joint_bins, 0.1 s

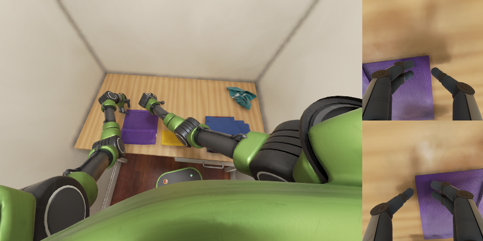R joints -33 34 45 -36 -55 -118, 630 73 864, 0 0 -100, -97 26 0, 35, tips 0 -27 145, 12 25 147, -12 25 147. L joints 9 28 56 28 -53 132, 683 279 863, 0 0 -100, 89 -45 0, 34, tips 0 26 145, 12 -25 147, -12 -25 146. Torso joints 737. Base. Head -12 64. Camera 96 -11 1722, 43 -9 -90, -21 -98 0

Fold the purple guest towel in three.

128 129 124 127 131 130 70 128 128 128 128 128 128 128 128 128 128 129 125 129 131 127 69 128 128 128 128 128 128 128 128 128 128 128 128 128 128 128
